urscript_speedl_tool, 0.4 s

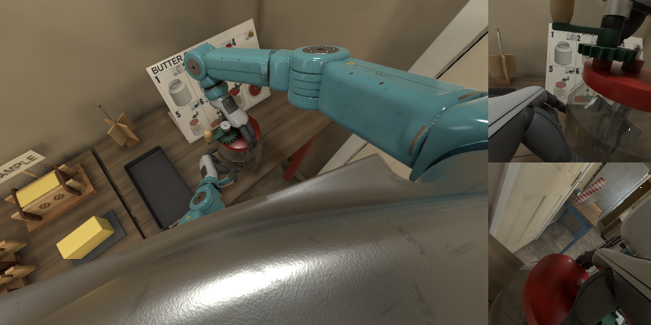R -20 549 353, 1 100 -2, 63 -2 -77, 96, tips 16 -18 119, 23 118 116, 5 116 119. L -63 641 304, 51 66 55, 73 1 -68, 69, tips 16 12 123, 15 -100 125, 6 -44 74. Base. Camera 735, 0 91 41, 100 0 0

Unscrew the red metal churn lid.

speedl(in_tool([0.001, 0.000, -0.021, 0.00, 0.00, 0.00]), a=5) # right
rq_move(0) # right
set_thumb([-0.006, -0.091, -0.021]) # right
set_index([0.007, 0.088, -0.024]) # right
set_middle([-0.003, 0.053, -0.011]) # right
speedl(in_tool([-0.049, 0.001, -0.057, 0.00, 0.00, 0.00]), a=5) # left
rq_move(85) # left
set_thumb([0.000, 0.004, 0.000]) # left
set_index([0.000, 0.003, 0.000]) # left
set_middle([0.000, 0.000, 0.000]) # left
set_base([0.000, 0.000, 0.000])
